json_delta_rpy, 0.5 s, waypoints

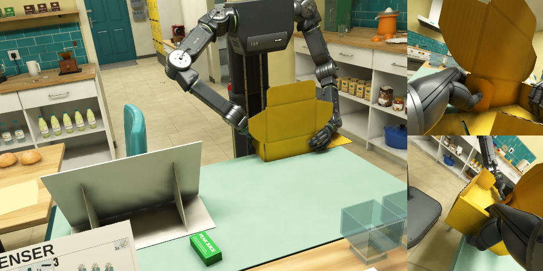R 366 -177 19, -9 1 -100, 11 99 0, 22, tips 14 24 103, 17 59 105, 3 59 104, -11 60 102, -24 62 92. L 456 5 41, 11 -92 -38, -91 6 -41, 2, tips 17 -37 101, 19 -54 105, 7 -49 104, -10 -46 101, -24 -51 92. Base. Camera 1531 -678 636, -90 21 -39, 28 95 -11

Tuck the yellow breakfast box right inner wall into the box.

{"right": {"position": {"x": -3.6, "y": -2.3, "z": -10.5}, "rotation": {"roll": 0.3, "pitch": 2.9, "yaw": -0.4}, "grip": 0.85, "thumb": {"thumb_x": -1.2, "thumb_y": -25.4, "thumb_z": 1.3}, "index": {"index_x": 0.0, "index_y": 20.0, "index_z": 1.0}, "middle": {"middle_x": 0.0, "middle_y": 20.0, "middle_z": 1.0}, "ring": {"ring_x": 0.0, "ring_y": 19.0, "ring_z": 1.0}, "little": {"little_x": 0.9, "little_y": 18.5, "little_z": -3.0}}, "left": {"position": {"x": 1.2, "y": -0.3, "z": -0.5}, "rotation": {"roll": 0.0, "pitch": 0.1, "yaw": 0.0}, "grip": 0.39, "thumb": {"thumb_x": -4.0, "thumb_y": 22.1, "thumb_z": 3.0}, "index": {"index_x": -0.7, "index_y": -14.7, "index_z": 0.2}, "middle": {"middle_x": 1.0, "middle_y": -16.0, "middle_z": 1.2}, "ring": {"ring_x": 0.0, "ring_y": -14.7, "ring_z": 1.0}, "little": {"little_x": -0.1, "little_y": -14.6, "little_z": 0.0}}, "base": {"forward": 0.0, "left": -0.1, "turn_left": 0.0}}
